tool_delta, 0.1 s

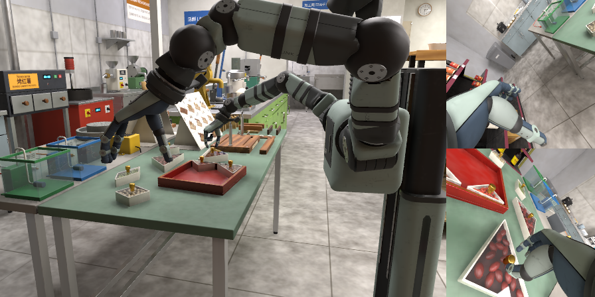R -53 345 1497, -1 100 0, -94 -1 -35, 17, tips 13 18 104, 13 60 105, 6 36 62, -8 34 56. L -143 148 563, -1 100 1, 100 1 -8, 81, tips 13 10 103, 18 -89 104, 3 -89 105, -11 -90 102. Base. Camera 411, 0 23 97, 100 0 0

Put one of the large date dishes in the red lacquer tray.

R499499512500500500497t500504500i500496500m500500500r500500500 L500500500
